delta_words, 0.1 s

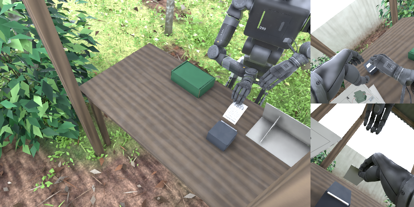R 436 882 727, -46 51 -73, -27 -86 -43, 0, tips 15 42 124, 20 54 125, 4 52 125, -13 50 121, -28 50 109. L 530 756 751, -25 97 3, 85 21 48, 51, tips 15 -14 124, 21 -80 125, 4 -80 125, -12 -81 122, -27 -83 109. Base. Camera 1898, -1 77 64, 100 1 0

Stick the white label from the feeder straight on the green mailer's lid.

R left 1 up 1 away 2 tipaway 0t499506498i501497499m500496499r500500500l500500500 L left 1 up 1 away 2 tipaway 0 open 1t500501500i500500500r500500500 B482476486
